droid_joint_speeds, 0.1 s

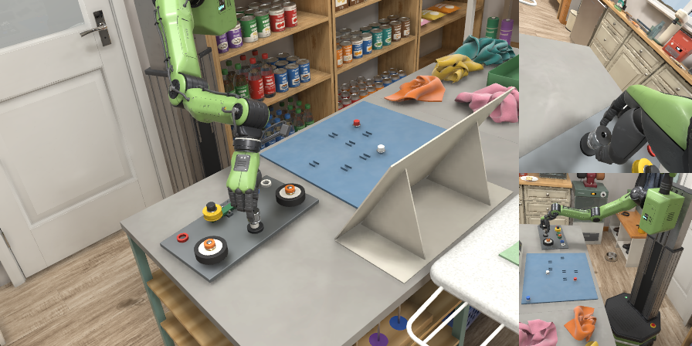R joints 35 39 60 -80 59, 547 -586 69, 0 0 -100, 22 -98 0, 20, tips 10 21 125, 20 69 126, 7 45 70, -10 41 63. Torso joints 697. Base. Camera 1098 -1326 760, -48 69 -54, 85 51 -12

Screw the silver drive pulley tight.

[0.00, 0.00, 0.00, 0.00, 0.00, 0.90, -0.016, 0.026, 0.001, 0.022, -0.022, -0.004, 0.000, 0.000, 0.000, 0.000, 0.000, 0.000, 0.000, 0.000, 0.000, 0.00]
